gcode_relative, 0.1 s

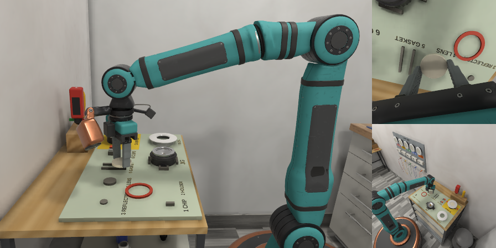R 606 126 74, 0 0 -100, -73 68 0, 54. Camera 309 818 418, 16 -94 -30, -98 -18 6

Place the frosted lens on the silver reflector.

G91 G1 X-10.1 Y-17.7 Z2.9 A0.0 B0.0 C0.0 S51.6
